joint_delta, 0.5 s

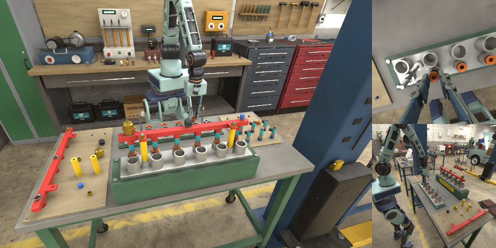R joints 22 23 16 128 -12 31 17, 399 -53 83, 0 0 -100, -25 -97 0, 25. Torso joints 420. Base. Camera 1110 -516 567, -73 43 -54, 49 87 3

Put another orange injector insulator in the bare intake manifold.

R496507495500494492504494 B500500500
